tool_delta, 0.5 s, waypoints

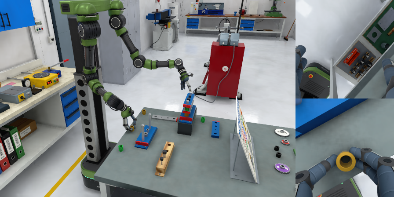R -121 876 1354, 31 91 -28, -67 0 -74, 20, tips 0 -19 145, 12 16 146, -12 21 147. L 327 780 1787, 21 97 -10, 30 -17 -94, 126, tips 0 75 145, 12 -74 147, -12 -74 147. Base. Camera 1760, -1 43 90, 100 1 0

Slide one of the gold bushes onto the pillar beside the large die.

R544508454500500500485t500512496i500491497m500487496 L500500499500500500500 B500500500
